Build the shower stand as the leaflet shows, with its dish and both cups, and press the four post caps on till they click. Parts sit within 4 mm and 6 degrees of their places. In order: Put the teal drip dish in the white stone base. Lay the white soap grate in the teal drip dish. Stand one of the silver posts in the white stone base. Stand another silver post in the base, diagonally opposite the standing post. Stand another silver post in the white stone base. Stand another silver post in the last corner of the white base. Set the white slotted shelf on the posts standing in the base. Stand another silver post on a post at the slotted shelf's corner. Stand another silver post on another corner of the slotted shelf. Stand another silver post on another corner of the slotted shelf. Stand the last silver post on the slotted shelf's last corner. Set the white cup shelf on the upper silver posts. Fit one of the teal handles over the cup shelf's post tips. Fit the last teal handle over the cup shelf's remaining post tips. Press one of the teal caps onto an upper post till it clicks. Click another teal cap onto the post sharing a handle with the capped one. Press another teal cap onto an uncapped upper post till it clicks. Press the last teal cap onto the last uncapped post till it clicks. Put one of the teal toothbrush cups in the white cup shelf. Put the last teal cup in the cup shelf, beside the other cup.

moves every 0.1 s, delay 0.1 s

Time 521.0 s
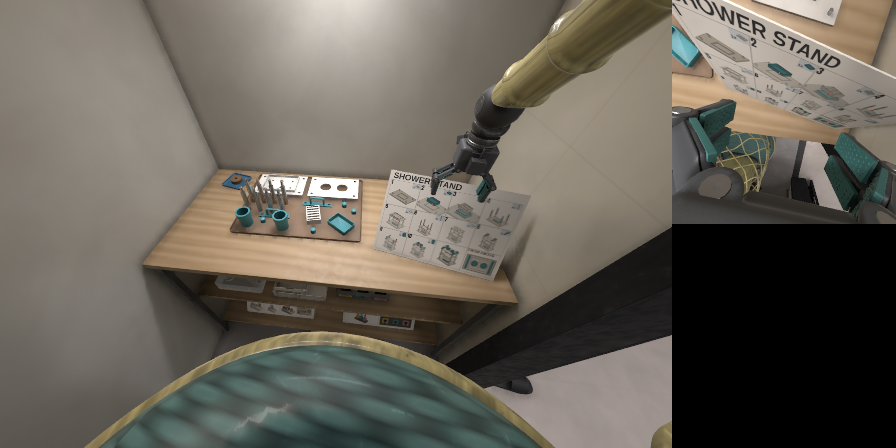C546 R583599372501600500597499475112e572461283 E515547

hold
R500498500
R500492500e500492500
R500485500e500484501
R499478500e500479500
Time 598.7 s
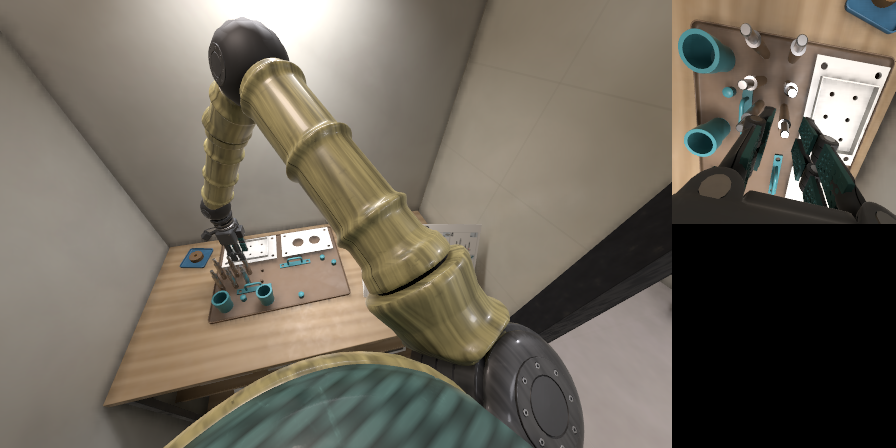C542 R404667389502600501490499600033e467513352 E464543

hold
hold
hold
R498500499 B500500499
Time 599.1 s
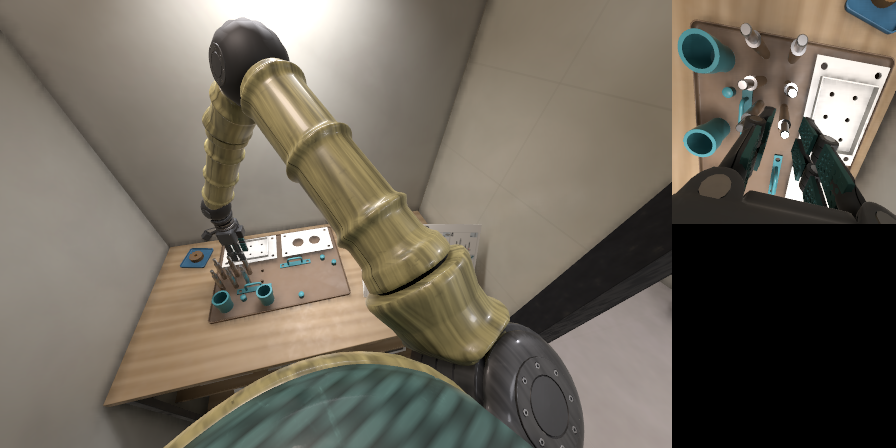C542 R404667389502600502490499600033e467513352 E464543

R498500498 B501500497
R497500496 B501500493
R496499495500499500500 B502500490
R494499493500498500500 B503500487
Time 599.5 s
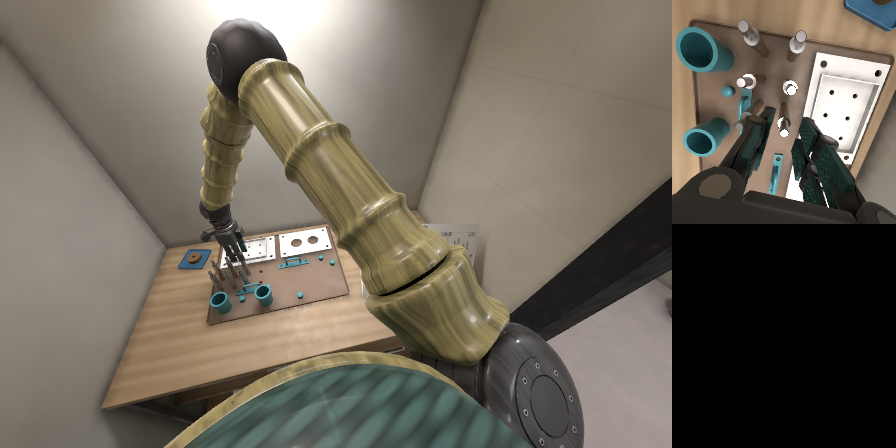C542 R403667388502600502490499599033e466513352 E464543

R491499491500498500500 B503500484
R488500489500498500500 B503500482
R486500486500497500500 B504500480
R483500484500497500500 B504500479
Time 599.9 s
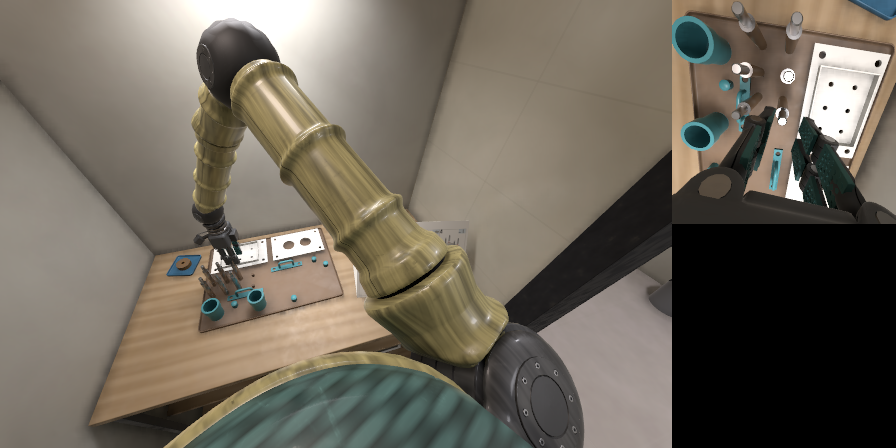C542 R398667383502600502486499599033e463514349 E464543

R482500483500496500500e491502494 B504500478
R480500481500496500500 B504500477
R480499480500496500500 B504500477
R480500479500496500500 B504500478
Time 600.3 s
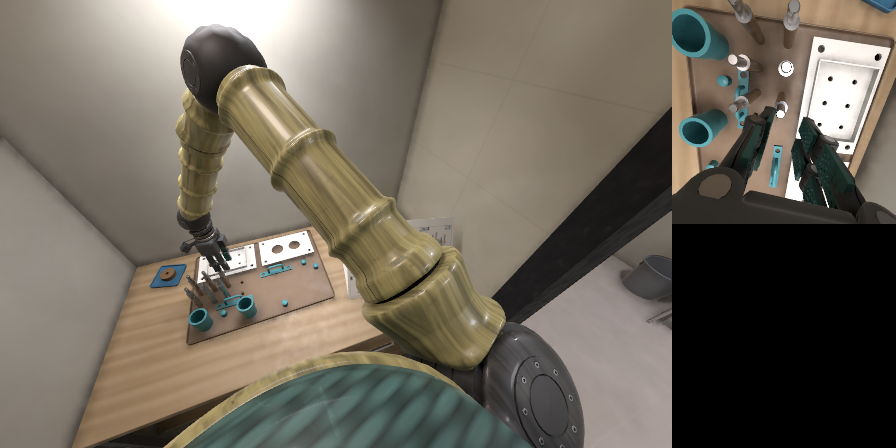C542 R390667375502600502481499598033e458515345 E464543

R479499479500496501500 B504500479
R479500479500496501500 B504500481
R481500480500496500500 B504500483
R483500481500496500500 B503500485
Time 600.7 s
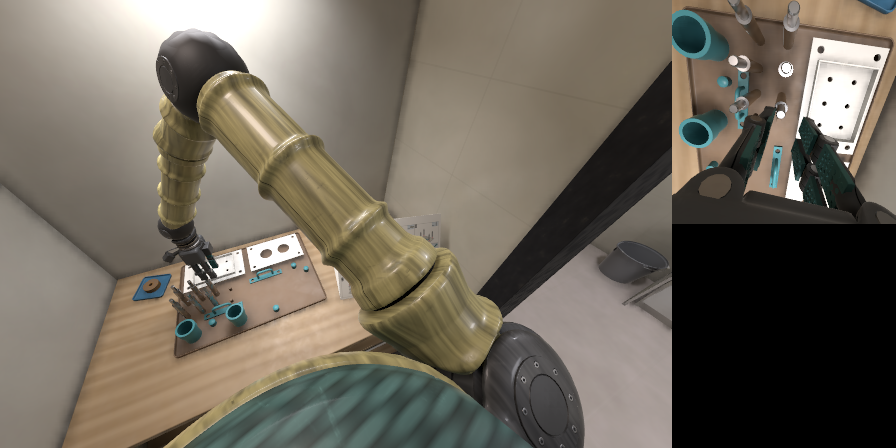C542 R381667366502600502475498597033e453516340 E464543

R484500483500496500500 B502500488
R487500486500497500500 B502500491
R489499488500498500500 B501500494
R491500491500498500500
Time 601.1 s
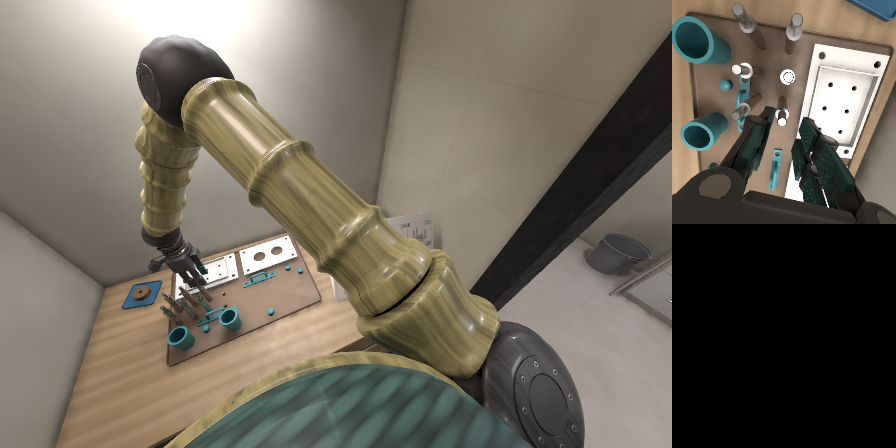C542 R375667360502600502470498595033e449517337 E464543

R493500492
R494500494500499500500
R496500496
hold
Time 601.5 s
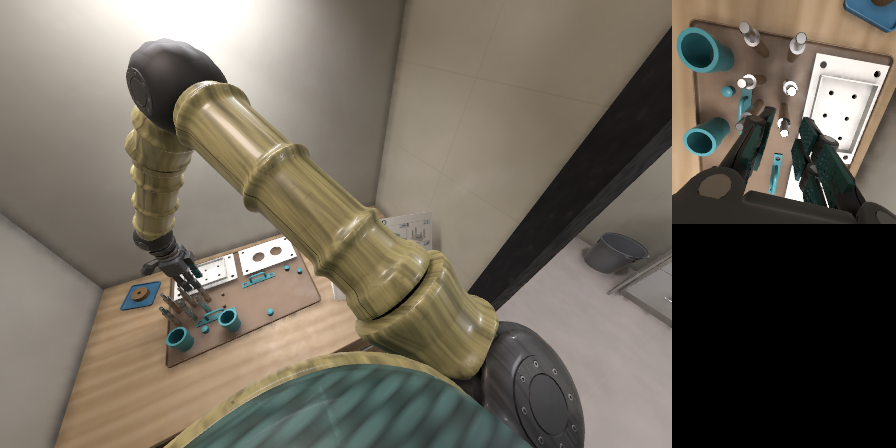C542 R373667357502600502469499595033e447518335 E464543

hold
hold
R502509502499500501500
R504519503498500501500
R503529503
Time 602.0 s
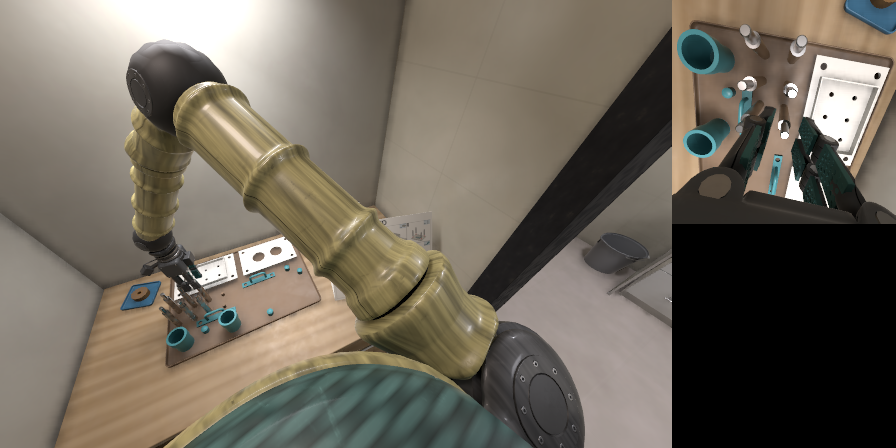C542 R373670358501600501469499595033e447521338 E464543

R501532502
R500530499
R500522499
R500512500
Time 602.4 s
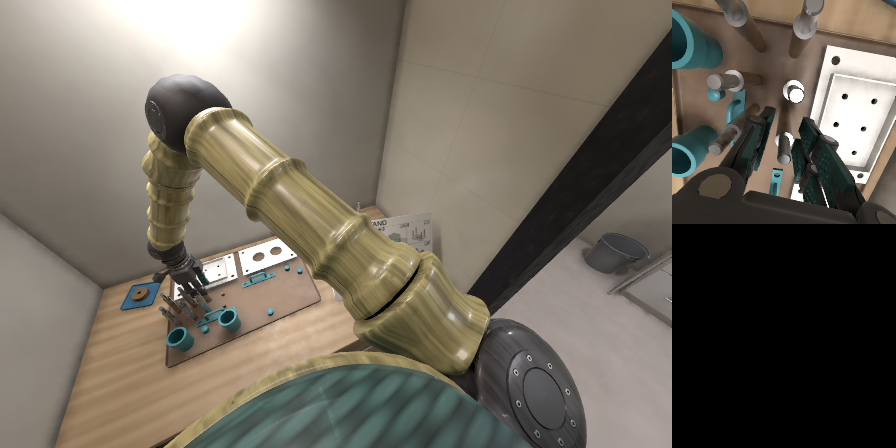C542 R374683358501600500469500595033e444530339 E464543

hold
R500500500
R500500499500500501467
hold
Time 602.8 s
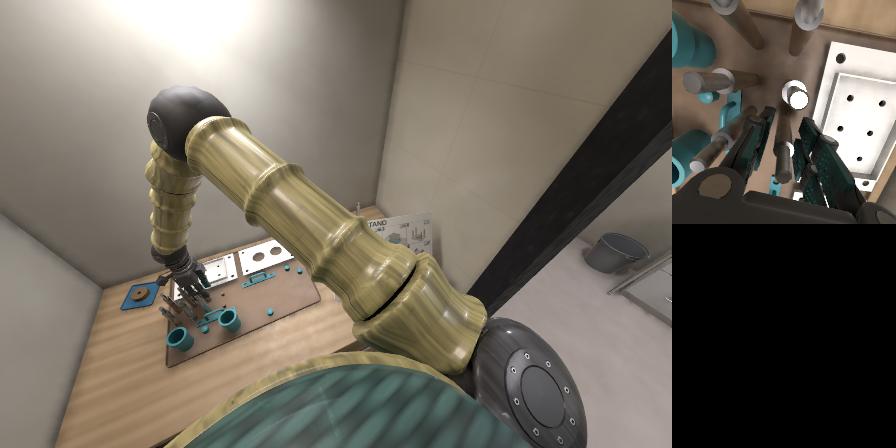C542 R373685358501600500469500595032e444531340 E464543

hold
hold
R500499500
hold
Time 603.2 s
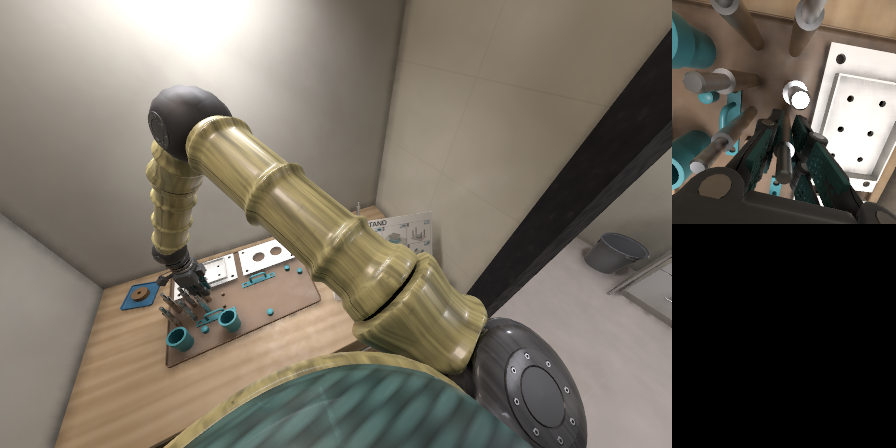C542 R374685358500600500469500595014e444531340 E464543

hold
hold
R500490500
R501479500
R505463502
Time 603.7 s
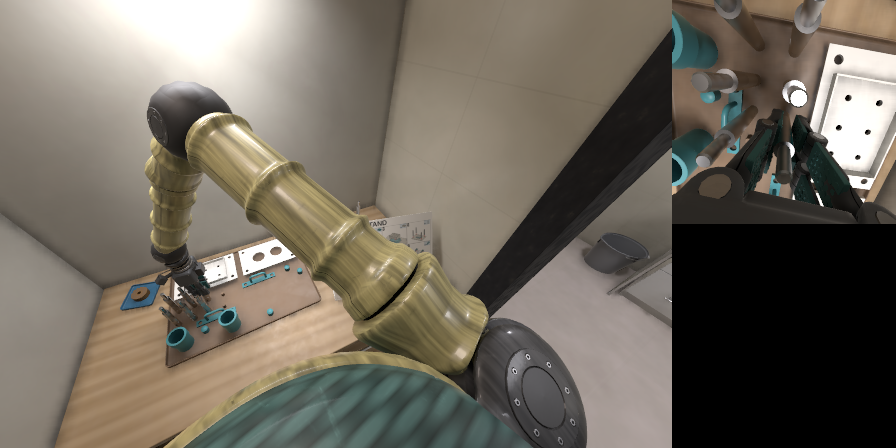C542 R374680358500600500469500595014e446527339 E464543

R512455505
R528460515
R545473524
R556487530
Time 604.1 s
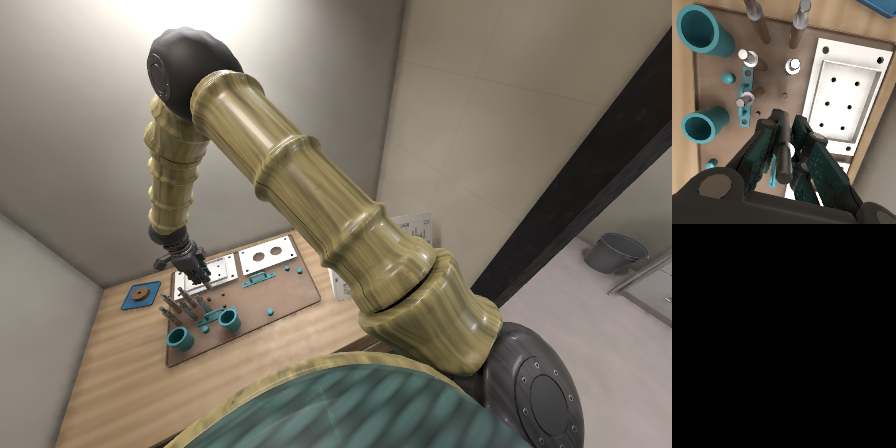C542 R385665365500600501469499595014e457512342 E464543

R559496532
R559500532
R559501532
R559501531
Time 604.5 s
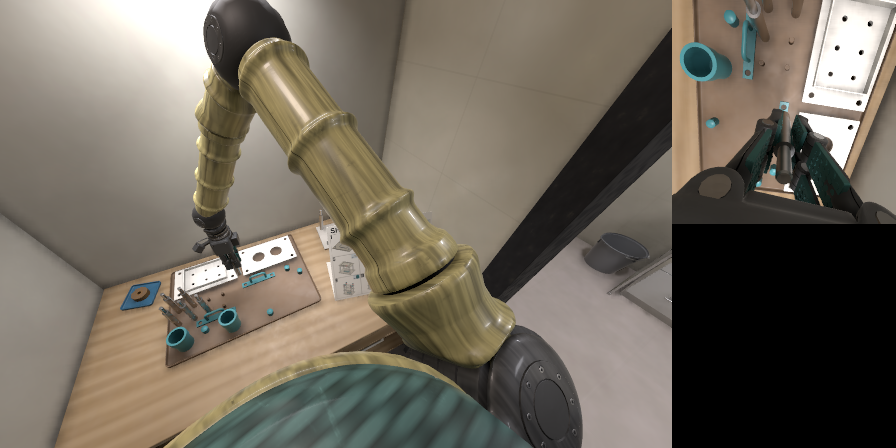C542 R411664379500600500469500595014e474506352 E464543

R558501531
R559500532
R559500532
R558500531
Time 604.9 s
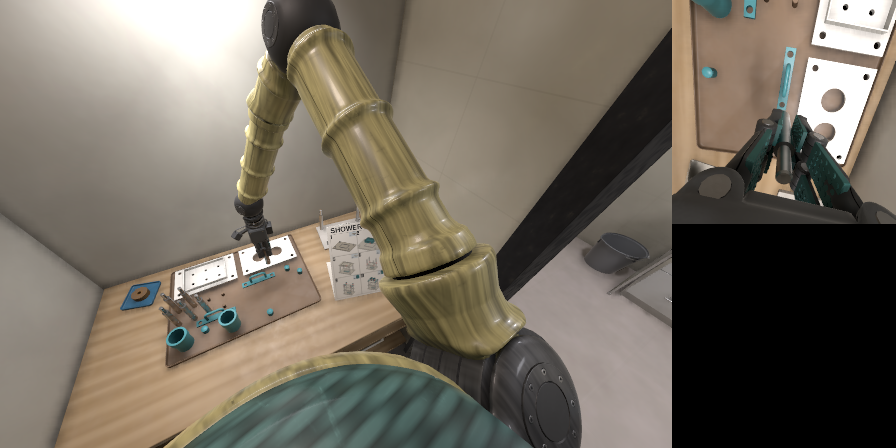C542 R436664393500600500469500595014e492503361 E464543

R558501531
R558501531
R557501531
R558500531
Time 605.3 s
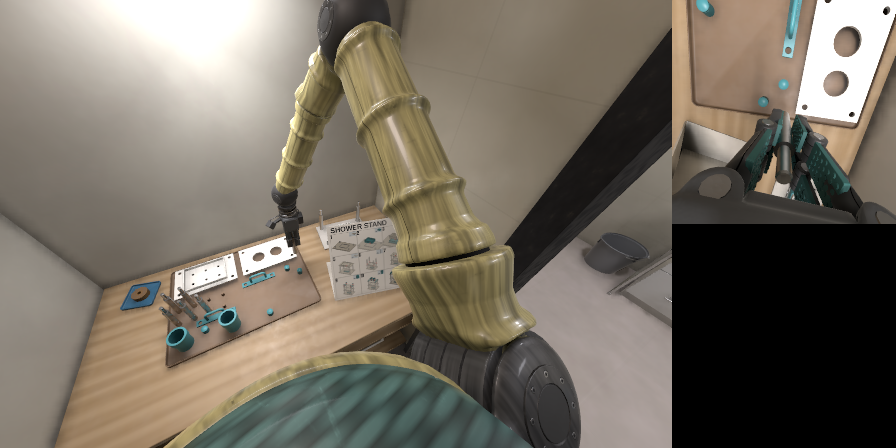C542 R462664406500600500469500595014e512503369 E464543

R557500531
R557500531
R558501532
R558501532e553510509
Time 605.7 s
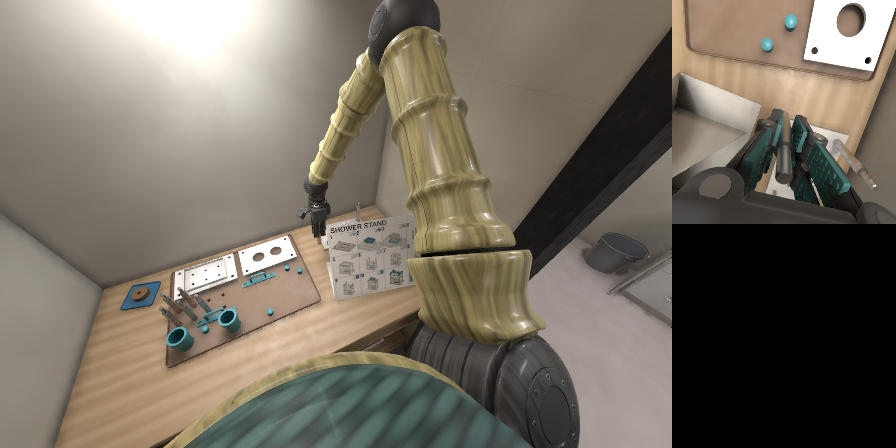C542 R487664420500600500469500595014e534505374 E464543

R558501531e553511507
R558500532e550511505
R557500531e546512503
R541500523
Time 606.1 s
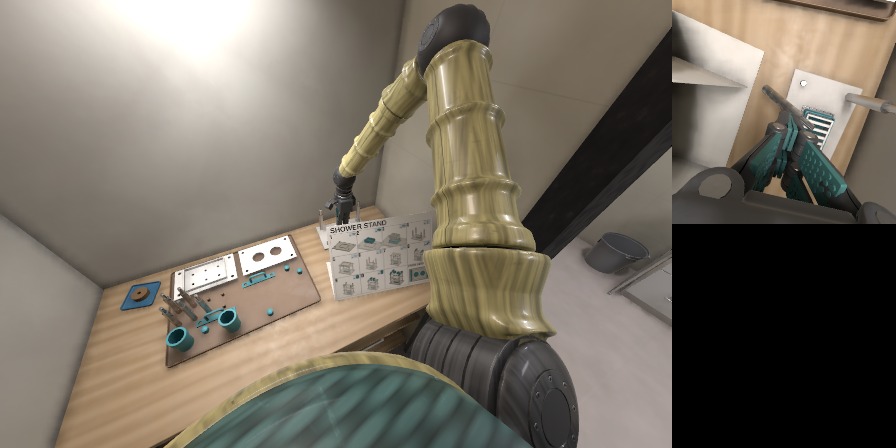C542 R513665434500600500469500595000e556511376 E464543

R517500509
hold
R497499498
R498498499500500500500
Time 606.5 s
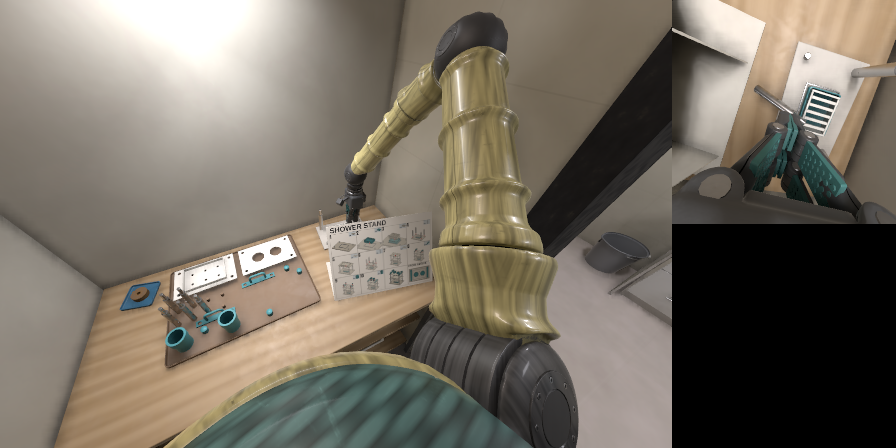C542 R517665436500600500469500595000e560511376 E464543

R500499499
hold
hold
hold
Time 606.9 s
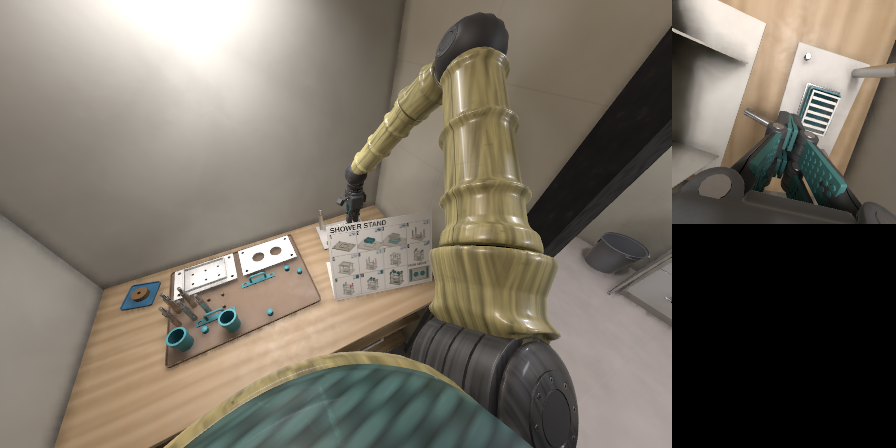C542 R517665436500600500469500595000e560512376 E464543

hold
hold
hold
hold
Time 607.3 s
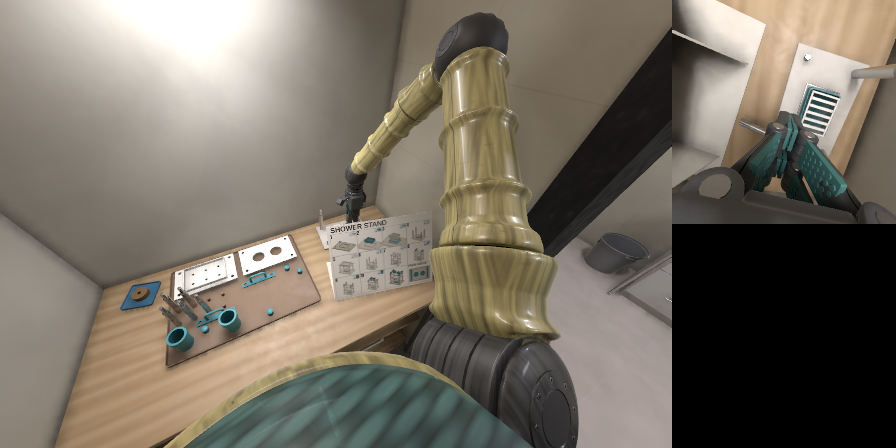C542 R517665436500600500469500595000e560512376 E464543

hold
R501500499499495501532
R504502499498489501500
R509505499495481503500
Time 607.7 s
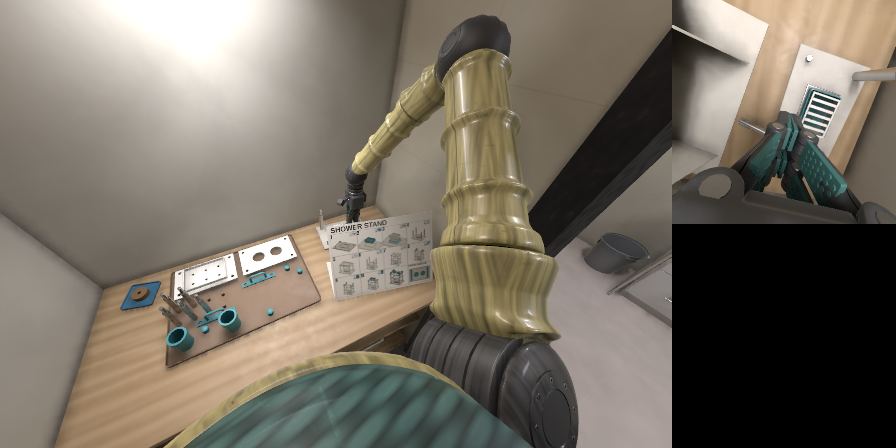C542 R519665436499600498462501592014e564514377 E464543

R511507500493475504500
R514508499492469505500
R514509499492466505500
R514509498492466505500
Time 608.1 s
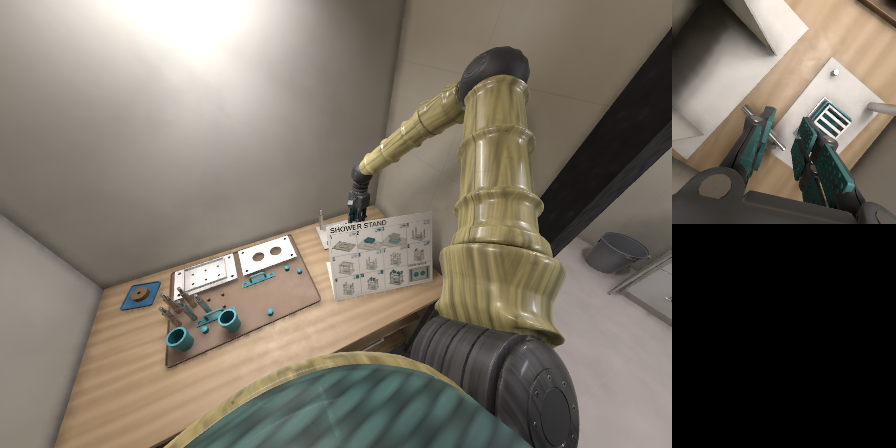C542 R524669436496599485426507566032e580527378 E464543

R514509499492466505500
R514510498491466505500
R513511498491466505500
R511512499493471504500
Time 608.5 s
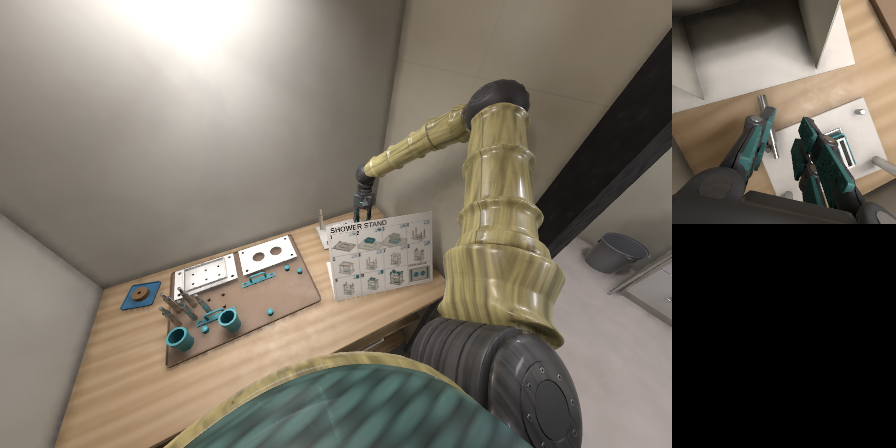C542 R530673435500596471402506520032e587539380 E464543

R509513498494476503500
R511518498495480503500
R512523498496483502500
R510523498497487502500
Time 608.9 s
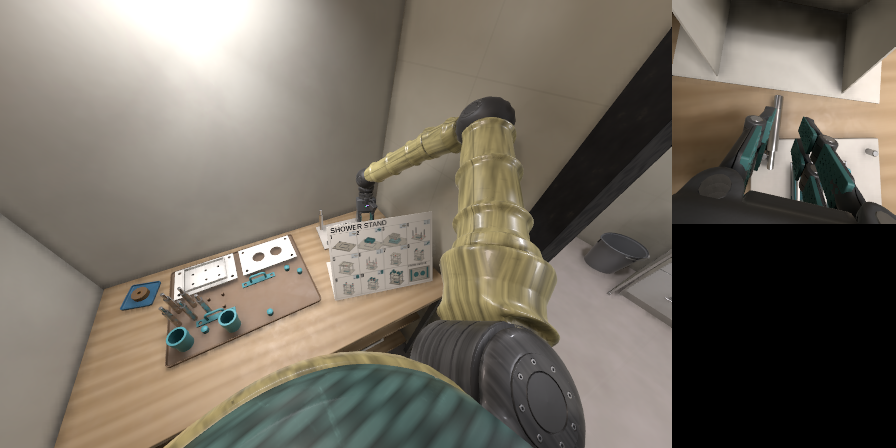C542 R535681435506593464401502488032e585547383 E464543

R506519499498490501500
R503511499
R500502499500498500500
hold
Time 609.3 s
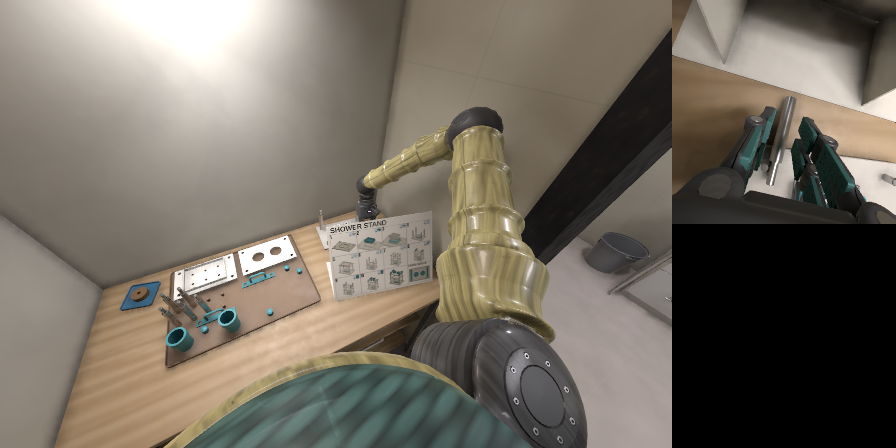C542 R537687434509592462402501479032e583551384 E464543

hold
hold
hold
hold
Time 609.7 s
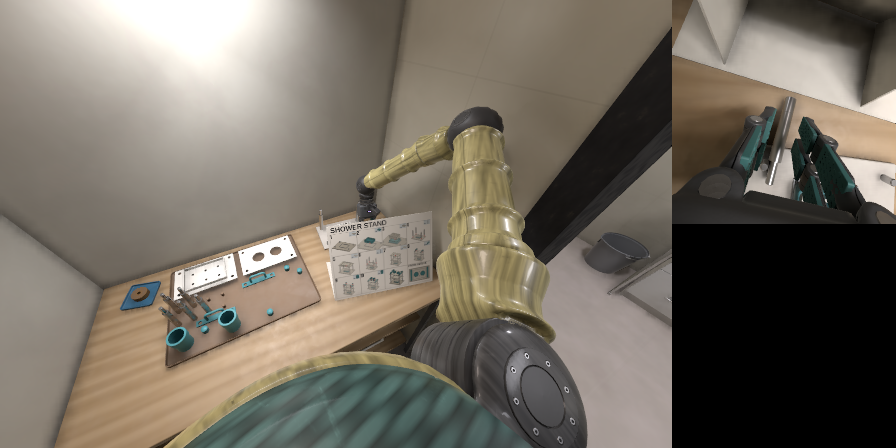C542 R537687435509592462402501479032e583551384 E464543

R499499499
hold
R499500500
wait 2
R499508497501501501500
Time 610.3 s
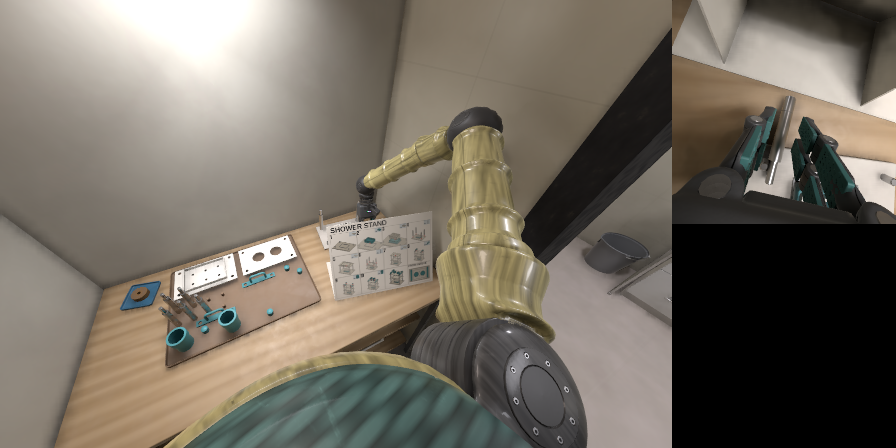C542 R536687435509592462402501479032e583551385 E464543

R499517495e501511502
R499522496e498514503
R500520499
R500512499
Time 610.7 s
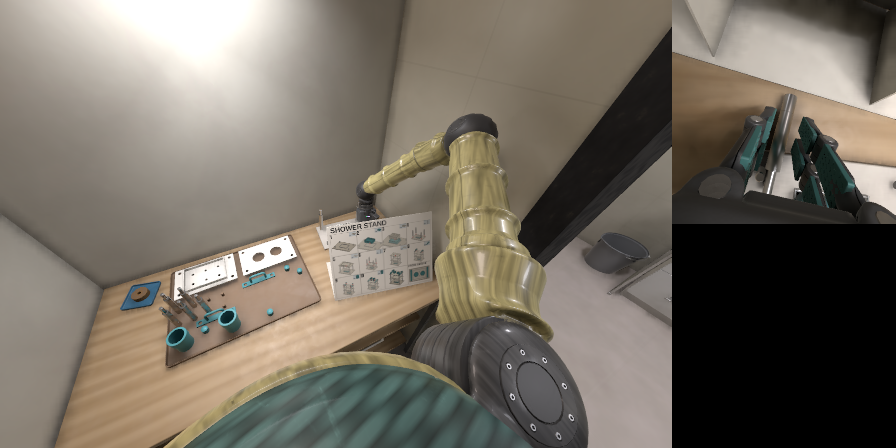C542 R536695433508592463402500479032e582556386 E464543

hold
hold
R499499500501500500468
hold
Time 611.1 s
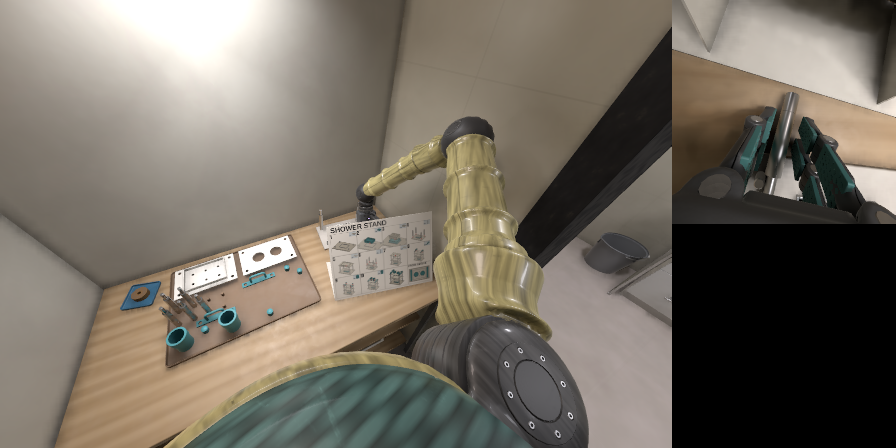C542 R536696434508593463402500480027e581557386 E464543

hold
R500499499
hold
hold
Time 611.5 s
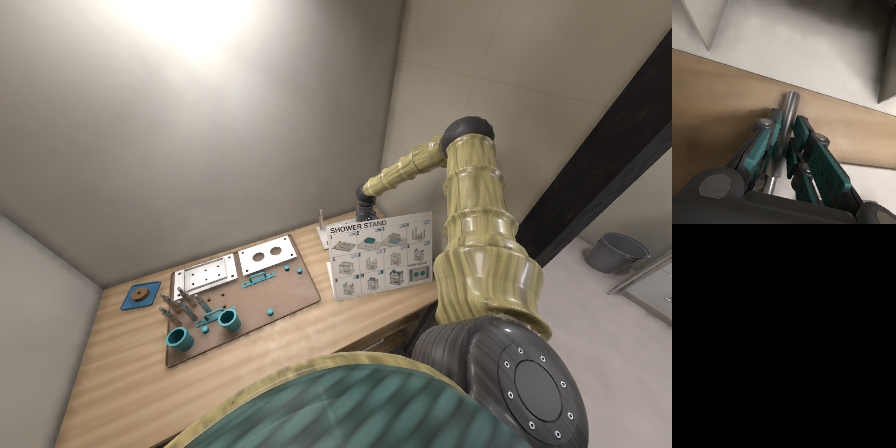C542 R536696433508593464402500479017e581556386 E464543

hold
R499489500502502498500
R499480501505506496500
R498476502510511493500
R497478503515515490500
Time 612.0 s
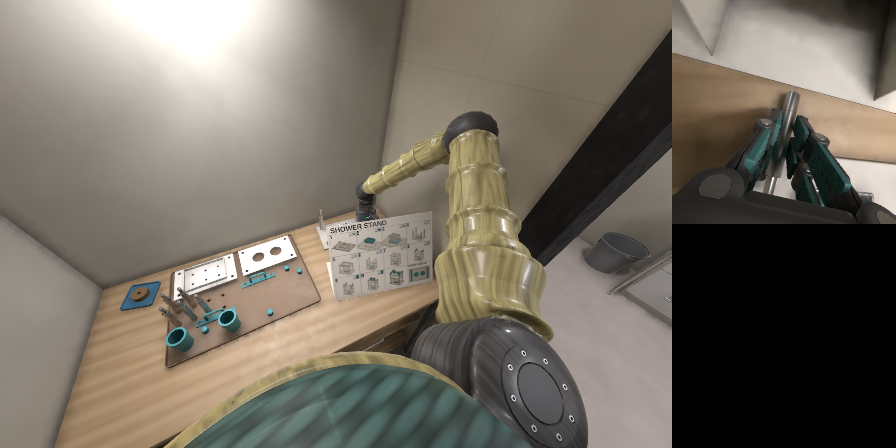C542 R536691434509594468401505486017e582549384 E464543

R497482505518517488500
R497487505519519486500
R498489505520521485500
R498490505520521485500e437465500
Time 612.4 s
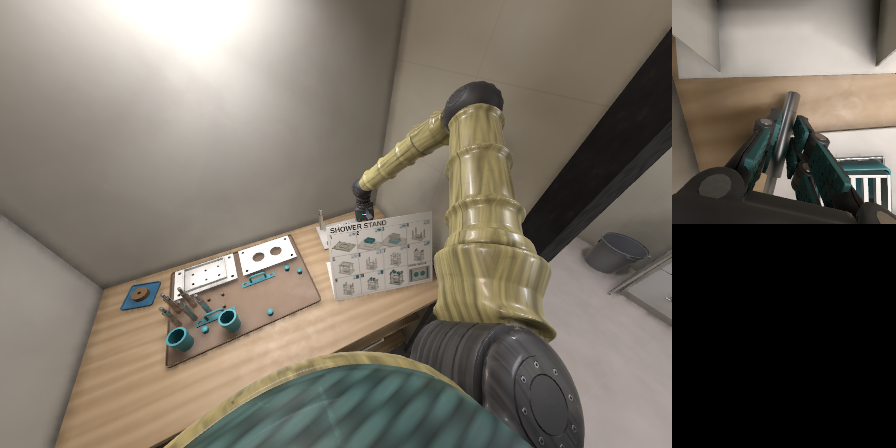C542 R535684437522597491404523517017e567532384 E464543

R498490506520520486500e428472499
R499490506521520485500e419478497
R499489506521521485500e416486494
R498489506521521485500e414496492
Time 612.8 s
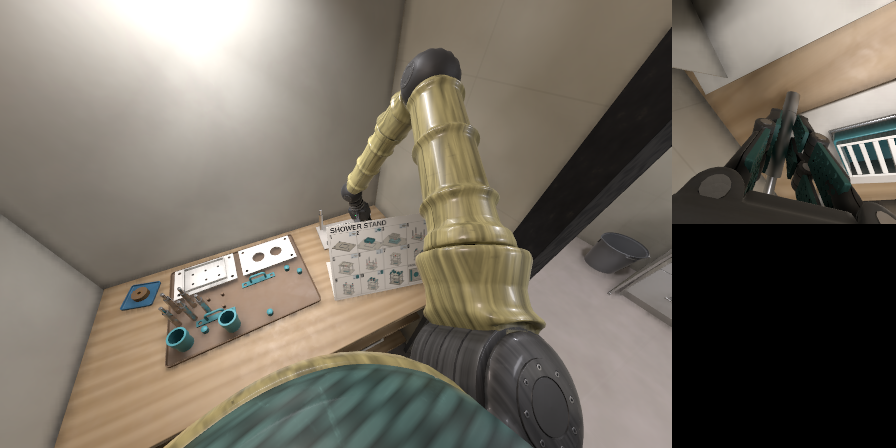C542 R535680439542590510421531553017e535522383 E464543

R498490506520521485500e419506491
R499492506520521484500e426515491
R499494506521521484500e433522491
R498496506521520485500
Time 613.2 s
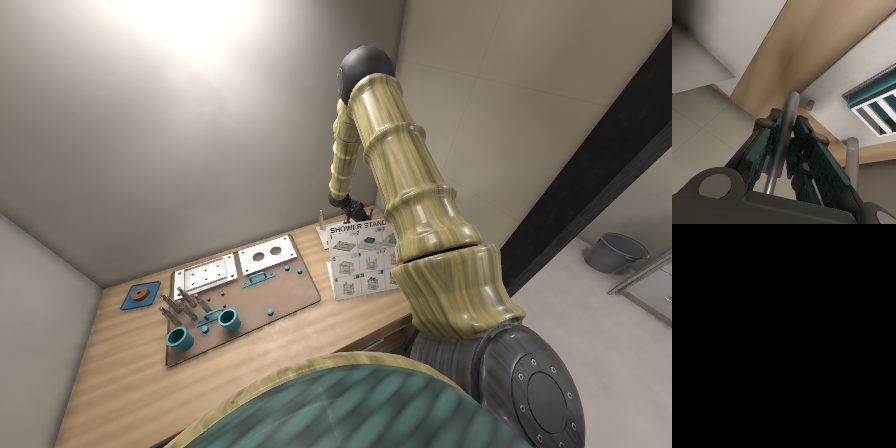C542 R535676442564574519448524582017e504526379 E464543

R497500507519519486500
R498503509517518487500
R498507508513513490500
R498510506508508494500
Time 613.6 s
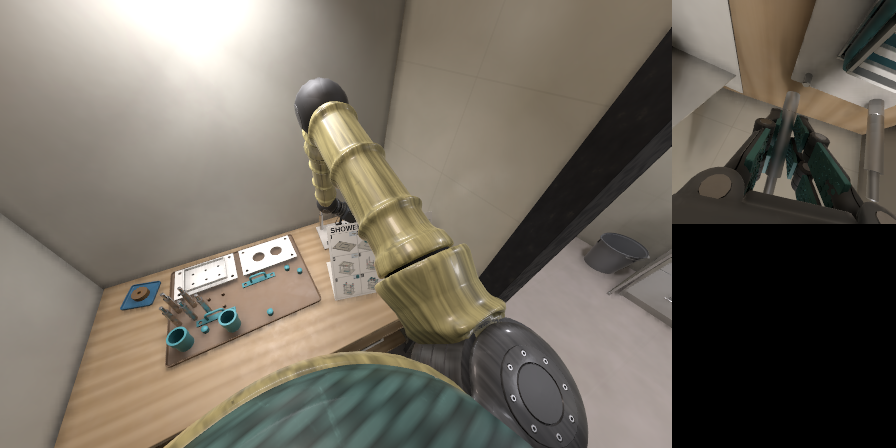C542 R534676446582555517477506597017e488541378 E464543

R499507503504504497500
hold
hold
R500499499
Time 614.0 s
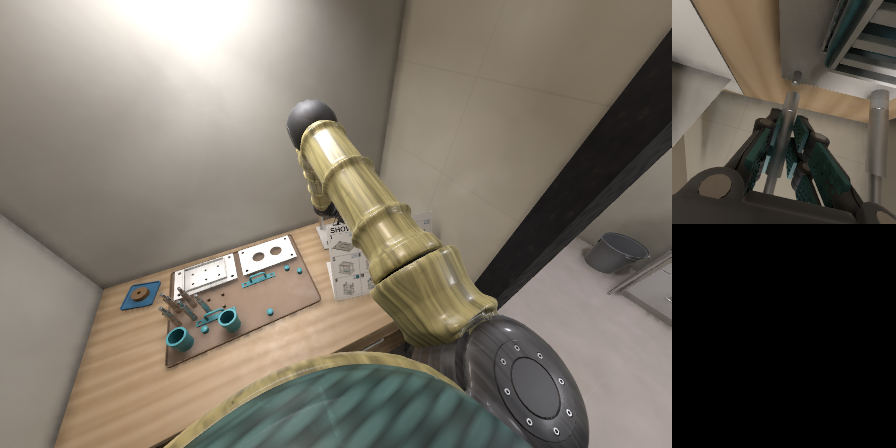C542 R533679447585551515482501598017e486545378 E464543

hold
hold
R501499499
hold
hold
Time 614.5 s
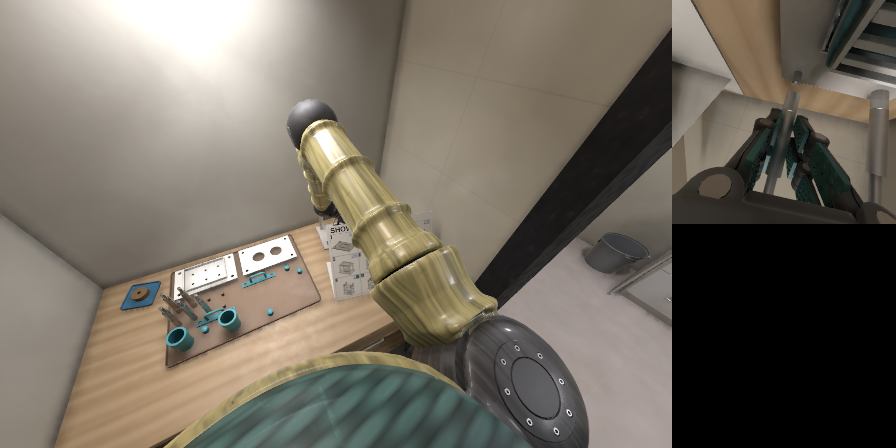C542 R533679447585551515482502598017e486545378 E464543

hold
R499500500
R498502500
R498503499
R497504498
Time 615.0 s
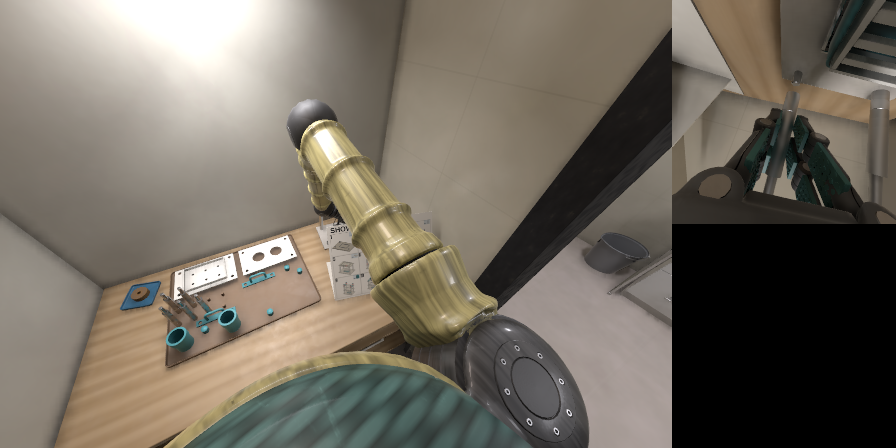C542 R533679447585551515482502598017e486546379 E464543

R497504498
R499505499
R500505499
R500505499
